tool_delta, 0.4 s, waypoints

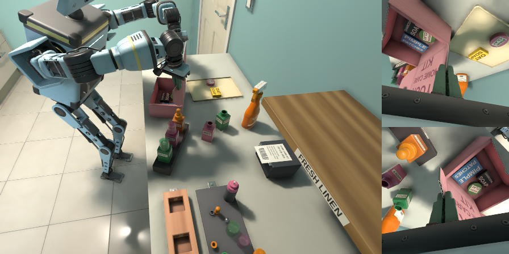R -35 522 753, 10 98 15, -84 0 55, 2. L -31 535 1058, 26 81 -52, 90 -1 44, 3. Base. Camera 735, 3 72 70, 100 -4 0

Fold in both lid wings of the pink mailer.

R500518501512497550498 L497469504467497460498 B500500500
